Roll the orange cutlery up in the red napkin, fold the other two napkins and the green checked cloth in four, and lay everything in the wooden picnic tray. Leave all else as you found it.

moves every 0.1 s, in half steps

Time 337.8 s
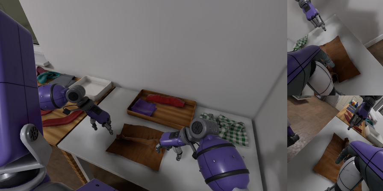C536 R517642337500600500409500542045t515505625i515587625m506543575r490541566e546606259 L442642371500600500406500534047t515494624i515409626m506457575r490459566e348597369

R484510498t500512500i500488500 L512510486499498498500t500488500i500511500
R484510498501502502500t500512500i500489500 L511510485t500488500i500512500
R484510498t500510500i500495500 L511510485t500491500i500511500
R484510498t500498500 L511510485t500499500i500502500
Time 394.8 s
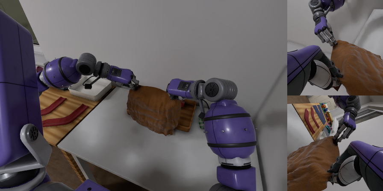C536 R526593373505579561412474540000t516538625i525548625m508550626r489543556e545602278 L482593393543579543412526540000t513461625i525452625m505448626r490457556e371582378

hold
hold
R502502504 L501502502
R502504506 L502504506
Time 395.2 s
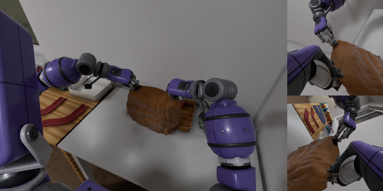C536 R526593374505579561412474540000t516538625i525548625m508550626r489543556e545602278 L482593393543579543412526540000t513461625i525452625m505448626r490457556e371582378

R504510509 L504510509
R506514510 L505514511
R505520511 L506520510
R503524507498500501500 L505524507
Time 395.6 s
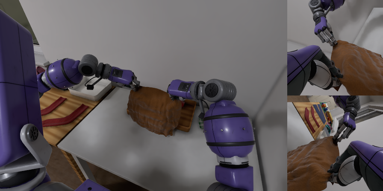C536 R527596376504579561412474540000t516538625i525548625m508550626r489543556e545603279 L483596395543579543412526540000t513461625i525452625m505448626r490457556e372584378

R500526500 L500526500499500503500
R496526491498500501500 L494528492
R491528480496500500500 L491528480498502501500
R488530472 L488528472496502502500
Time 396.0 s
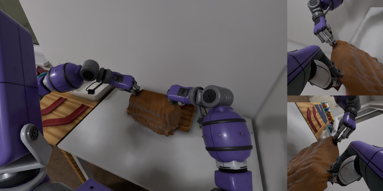C536 R526602374504580559412475540000t516538625i525548625m508550626r489543556e545605276 L483602394542580542412525540000t513461625i525452625m505448626r490457556e370587378

R486530471496498500500 L486528471497502503500
R486528471496498502500 L488530470497502503500
R488528470496498502500 L488530470497500503500
R488528470494500500500 L486528471495500504500
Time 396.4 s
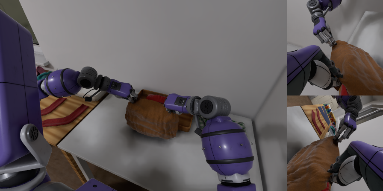C536 R523608368503582557412476540000t516538625i525548625m508550626r489543556e545608268 L480608387541582540412524540000t513461625i525452625m505448626r490457556e367589377

R488528470494500500500 L486528471495502504500
R488528470494498502500 L486528471494502502500e483502496
R487530469494498502500e502496464 L487530469494502502500e485504495
R485528469494498502500e502492464 L487528469495502504500
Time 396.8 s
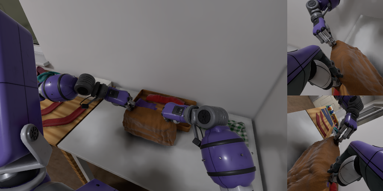C536 R520615361502584554412476541000t516538625i525548625m508550626r489543556e546608261 L476615380539584536412524541000t513461625i525452625m505448626r490457556e364591376

R486528471494498502500 L488528470495502504500
R488528470494498502500 L486528471495502504500
R488528470494498500500 L488528470494500502500
R486528471494498500500 L488528470494500502500
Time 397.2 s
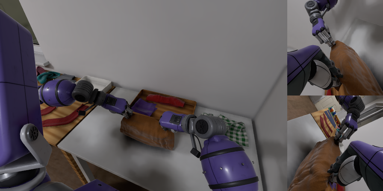C536 R517621354501586550411477540000t516538625i525548625m508550626r489543556e546606254 L473621374538586533411523541000t513461625i525452625m505448626r490457556e362593375

R486528471492498501500 L487528473493502505500
R489526474493498503500 L487526473493502505500
R490524476493498503500 L489524474493502505500
R490522476492498501500 L490522476493502505500
